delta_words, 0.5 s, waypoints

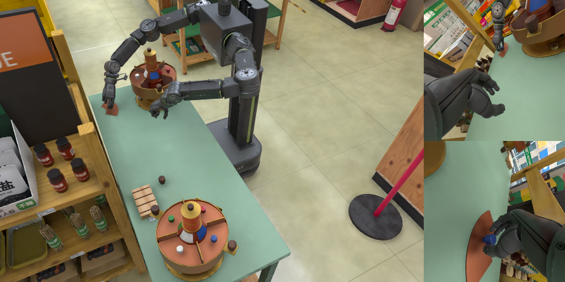R -541 1145 1317, -34 94 -7, 21 0 -98, 30, tips 13 18 105, 20 60 105, 5 61 105, -9 34 55, -18 33 50. L -224 997 1070, 0 100 -1, 94 -1 -35, 27, tips 12 -19 104, 20 -59 105, 5 -59 105, -8 -34 55, -18 -33 50. Base. Camera 1170, 1 74 68, 100 -1 0

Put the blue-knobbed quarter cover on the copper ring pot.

R right 0 close 13t500504499i500490500m500490500r500500499l500500500 L right 0 close 1t500500500i500500500m500500500r500500500l500500500 B500500500
